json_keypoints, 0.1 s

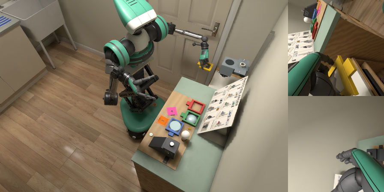R 473 -302 1317, 74 65 16, 64 -63 -43, 96, tips 15 -12 123, 21 106 124, 4 106 125, -13 107 122, -28 104 102. L 380 470 858, 45 11 -89, -26 97 -1, 62, tips 15 6 125, 16 -97 125, 7 -45 63, -10 -43 56, -22 -42 51. Base. Camera 886 -734 2064, -44 39 -81, 71 71 -4
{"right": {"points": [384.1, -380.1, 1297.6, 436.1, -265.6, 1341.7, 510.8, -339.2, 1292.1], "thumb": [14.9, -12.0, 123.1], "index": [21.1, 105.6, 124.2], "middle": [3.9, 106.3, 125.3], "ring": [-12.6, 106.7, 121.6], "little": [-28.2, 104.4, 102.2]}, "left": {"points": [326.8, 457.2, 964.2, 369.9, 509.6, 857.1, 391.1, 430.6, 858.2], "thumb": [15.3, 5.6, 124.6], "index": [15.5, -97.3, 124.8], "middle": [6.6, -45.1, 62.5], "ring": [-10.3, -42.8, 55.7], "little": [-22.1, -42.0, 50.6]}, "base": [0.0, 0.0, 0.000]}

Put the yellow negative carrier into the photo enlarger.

{"right": {"points": [384.0, -380.4, 1297.5, 436.0, -265.9, 1341.7, 510.7, -339.5, 1292.1]}, "left": {"points": [332.4, 492.1, 958.7, 377.5, 538.1, 852.1, 395.0, 474.1, 852.5], "thumb": [18.0, -33.4, 124.6], "index": [17.5, -55.7, 122.0], "middle": [6.6, -45.2, 62.4], "ring": [-10.5, -43.1, 55.7], "little": [-21.4, -41.2, 51.0]}, "base": [0.0, 0.1, 0.000]}
